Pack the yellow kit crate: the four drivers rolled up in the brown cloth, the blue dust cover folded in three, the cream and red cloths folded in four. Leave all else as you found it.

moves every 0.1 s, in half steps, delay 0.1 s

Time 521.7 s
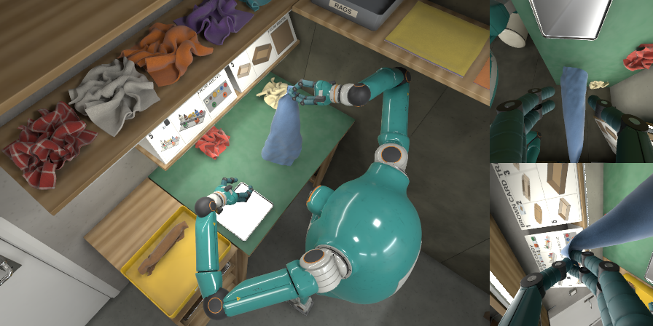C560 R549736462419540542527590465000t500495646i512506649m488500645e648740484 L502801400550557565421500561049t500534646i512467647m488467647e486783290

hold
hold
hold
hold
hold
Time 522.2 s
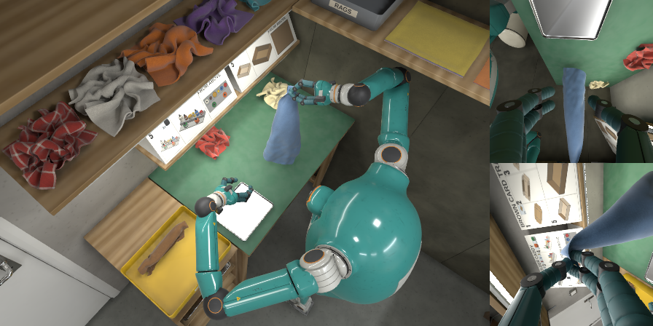C560 R549736462419540542527590465000t500495646i512506649m488500645e648740484 L502801400550557565421500561049t500534646i512467647m488467647e486783290

hold
hold
hold
hold
hold
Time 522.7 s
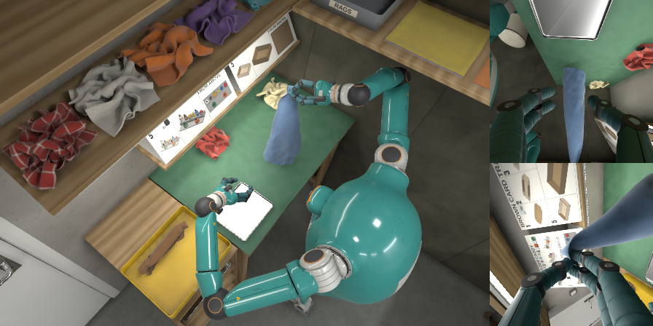C560 R549736462419540542527590465000t500495646i512506649m488500645e648740484 L502801400550557565421500561049t500534646i512467647m488467647e486783290

hold
hold
hold
hold
hold
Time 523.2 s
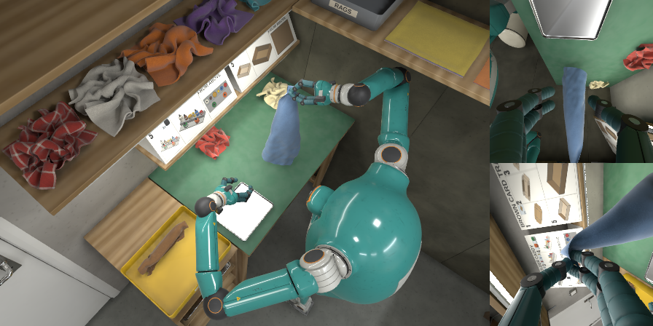C560 R549736462419540542527590465000t500495646i512506649m488500645e648740484 L502801400550557565421500561049t500534646i512467647m488467647e486783290

hold
hold
hold
hold
hold
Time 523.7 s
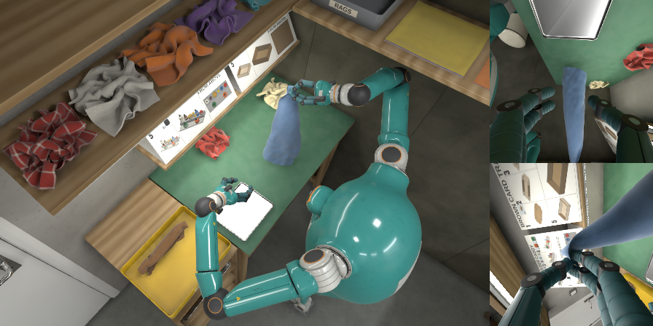C560 R549736462419540542527590465000t500495646i512506649m488500645e648740484 L502801400550557565421500561049t500534646i512467647m488467647e486783290

hold
hold
hold
hold
hold
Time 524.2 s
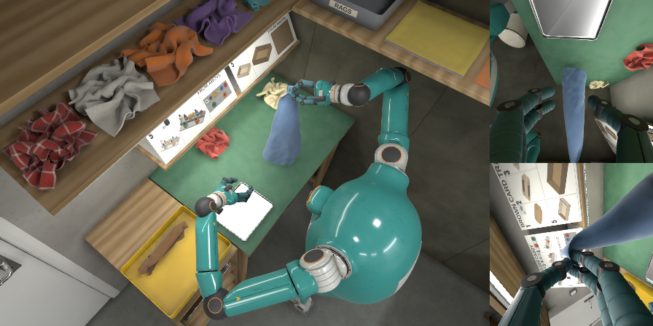C560 R549736462419540542527590465000t500495646i512506649m488500645e648740484 L502801400550557565421500561049t500534646i512467647m488467647e486783290

hold
hold
hold
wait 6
R500500500501498498500
R500500500501494496500
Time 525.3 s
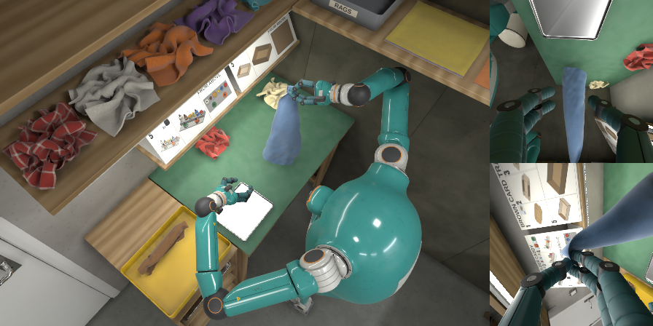C560 R549736462419541542527590466000t500495646i512506649m488500645e648740484 L502801400550557565421500561049t500534646i512467647m488467647e486783290

R502500501500488493500
R504500501503480490500
R504498501502472487500e538494488
R504500501502470484500
R504498501502470484500
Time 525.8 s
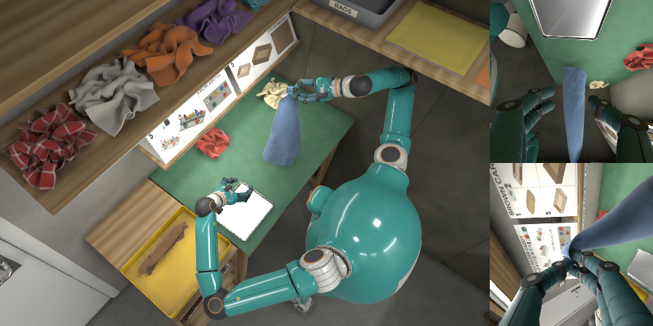C560 R549736462417548528541587473000t500495646i512506649m488500645e654740482 L502801400550557565421500561049t500534646i512467647m488467647e486783290

R503500500502470484500
R503498500502470484500
R503500500502470484500
R502500501502470484500
R500500500502470484500
